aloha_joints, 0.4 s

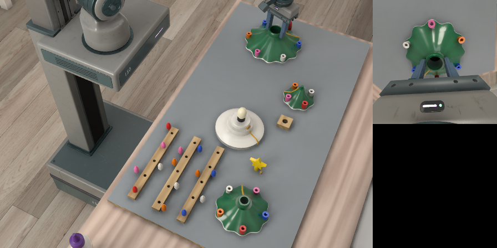R joints -67 55 -51 93 49 57 108, 520 312 76, 0 0 -100, -95 31 0, 47. Torso joints 574. Base. Camera 786 -860 1155, -27 52 -81, 89 46 0
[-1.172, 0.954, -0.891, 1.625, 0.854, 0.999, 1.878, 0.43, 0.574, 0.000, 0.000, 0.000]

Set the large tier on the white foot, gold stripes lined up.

[-1.211, 0.857, -0.982, 1.637, 0.788, 1.086, 1.905, 0.37, 0.574, 0.000, 0.000, 0.000]
